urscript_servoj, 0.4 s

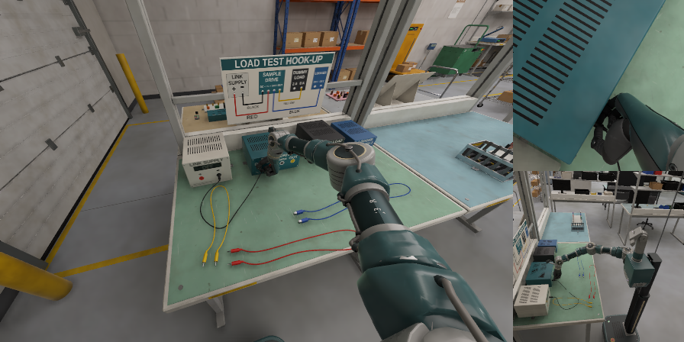R joints 85 30 -109 44 -72 59 -74, 726 -209 42, 21 71 -68, 5 -70 -71, 0, tips 17 37 106, 19 57 108, 7 45 63, -10 43 56, -22 42 50. Torso joints 728. Base. Head -16 42. Camera 131 -27 606, 71 -20 -67, -27 -96 0
servoj([1.4753, 0.5209, -1.8964, 0.7693, -1.2483, 1.0269, -1.2845])
rq_move(255)
set_thumb([0.017, 0.037, 0.106])
set_index([0.019, 0.057, 0.108])
set_middle([0.007, 0.045, 0.063])
set_ring([-0.010, 0.043, 0.056])
set_little([-0.022, 0.042, 0.050])
set_torso([0.728])
set_base([0.000, 0.000, 0.0000])
set_head([-0.2766, 0.7340])

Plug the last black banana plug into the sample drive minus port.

servoj([1.4797, 0.5440, -1.9016, 0.8142, -1.2588, 1.0105, -1.2651])
set_thumb([0.022, 0.055, 0.095])
set_index([0.023, 0.038, 0.094])
set_middle([0.007, 0.044, 0.063])
set_ring([-0.011, 0.043, 0.055])
set_base([0.000, 0.000, 0.0011])
